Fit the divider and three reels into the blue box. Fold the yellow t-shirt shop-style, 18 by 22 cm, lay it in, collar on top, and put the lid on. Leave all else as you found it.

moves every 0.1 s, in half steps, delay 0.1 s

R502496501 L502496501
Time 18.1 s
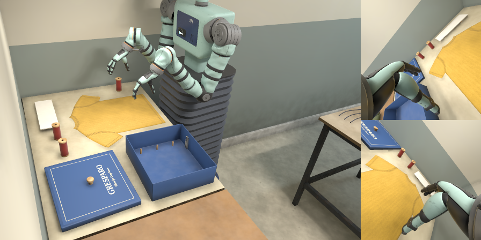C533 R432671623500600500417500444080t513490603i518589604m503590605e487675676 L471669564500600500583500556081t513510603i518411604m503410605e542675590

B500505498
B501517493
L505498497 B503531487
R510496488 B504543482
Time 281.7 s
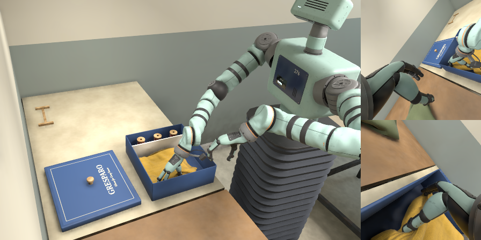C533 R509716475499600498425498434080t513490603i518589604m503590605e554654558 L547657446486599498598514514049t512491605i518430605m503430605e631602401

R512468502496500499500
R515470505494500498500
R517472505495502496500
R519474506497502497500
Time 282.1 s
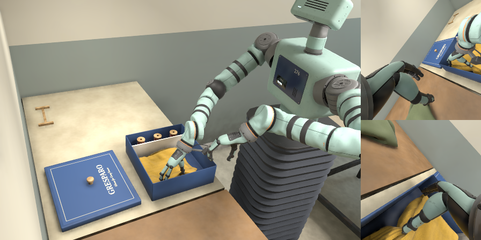C533 R512710475500600494424496435080t513490603i518589604m503590605e552655562 L547657446486599498598514514049t512491605i518430605m503430605e631602401

R520478508496500499500
R524482512496500499500
R524486512496500499500
R521490513496500499500
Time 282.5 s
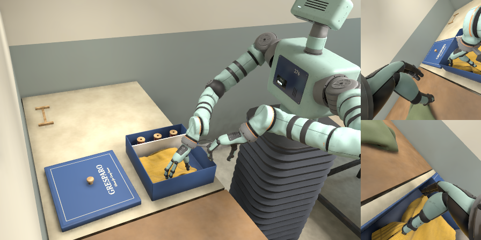C533 R516706476501600491424495435080t513490603i518589604m503590605e552657567 L547657446486599498598514514049t512491605i518430605m503430605e631602401

R521494513497500497500
R519494512
R514496509498500499500
hold
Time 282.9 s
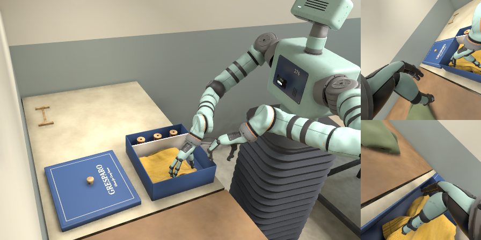C533 R520705478503599489424495436080t513490603i518589604m503590605e553659571 L547657446486599498598514514049t512491605i518430605m503430605e631602401

hold
hold
R502502501500504500500
R503506497501508498500
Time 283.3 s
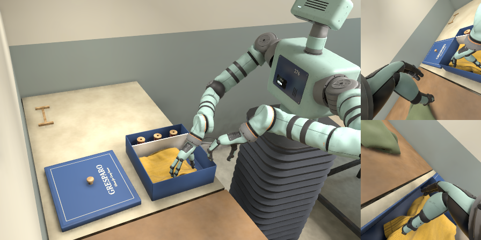C533 R521705478503599489424495436080t513490603i518589604m503590605e554660572 L547657446486599498598514514049t512491605i518430605m503430605e631602401

R504510495499510497500
R502512494499510497500
R502514494499512497500
R501518496499512497500
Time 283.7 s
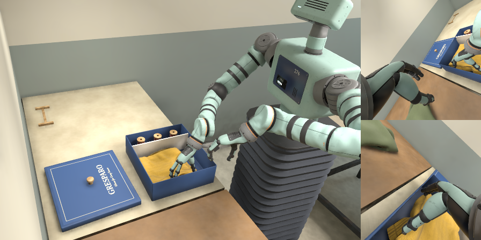C533 R521708477504599488419496442080t513490603i518589604m503590605e556661569 L547657446486599498598514514049t512491605i518430605m503430605e631602401

R503520497499512497500
R503518499501512498500
R501514498501510498500
R500512500498508499500
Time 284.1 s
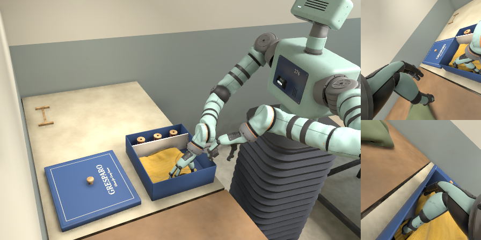C533 R521713476505599488414498450080t513490603i518589604m503590605e559662565 L547657446486599498598514514049t512491605i518430605m503430605e631602401

R502512501498504499500
R501514503e497496495
R501512503
R499510504
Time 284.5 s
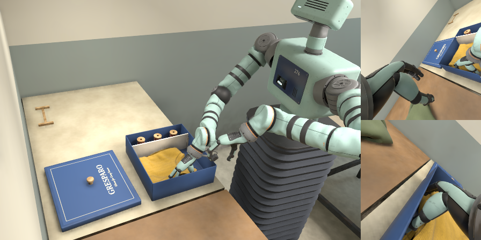C533 R521717475505599487412498452080t513490603i518589604m503590605e559662564 L547657446486599498598514514049t512491605i518430605m503430605e631602401

R501510504
R501508503
R501506503
R501504504
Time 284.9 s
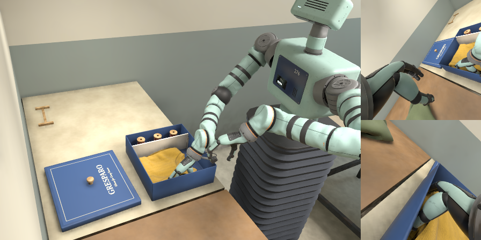C533 R521719475505599487412498452080t513490603i518589604m503590605e560663563 L547657446486599498598514514049t512491605i518430605m503430605e631602401

R501504504
R499502504
hold
hold
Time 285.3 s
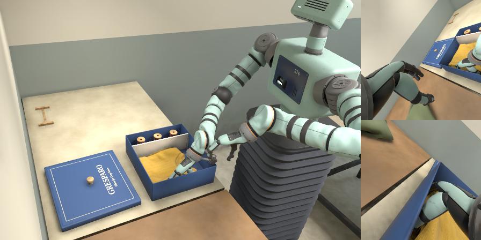C533 R521721476505599487412498452080t513490603i518589604m503590605e560663563 L547657446486599498598514514049t512491605i518430605m503430605e631602401

hold
hold
R501498504502498501500
R500498508503494503500
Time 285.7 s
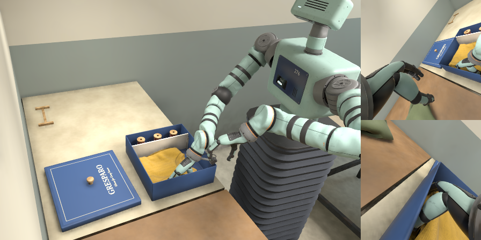C533 R521721476505599487412498452080t513490603i518589604m503590605e560663563 L547657446486599498598514514049t512491605i518430605m503430605e631602401

R497496510505494504500
R497496510506494502500
R498496508506494502500
R498496508505494504500
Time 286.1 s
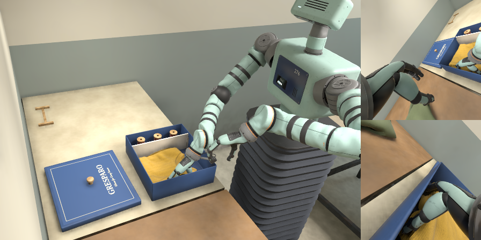C533 R520721477503600491415498448080t513490603i518589604m503590605e559662564 L547657446486599498598514514049t512491605i518430605m503430605e631602401

R498498508505494504500
R500498508503494503500
R499496510503494503500
R497496510506494502500
